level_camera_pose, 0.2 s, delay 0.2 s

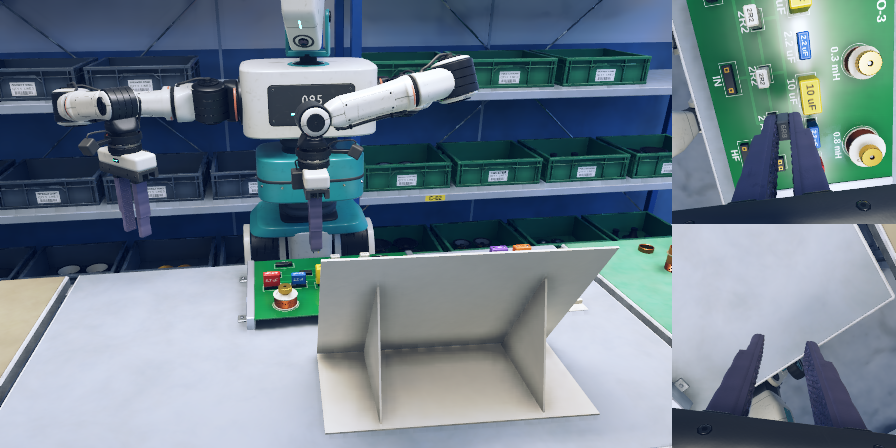R -418 465 1062, 0 100 0, -81 0 58, 40. L -43 492 1050, 1 100 1, 14 0 -99, 12. Base. Camera 1423, 0 40 92, 100 0 0
R396616516500600500419500558040 L489623513501600501514500401012 B500500500

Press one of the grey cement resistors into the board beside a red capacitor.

L469628514500600500514500401000
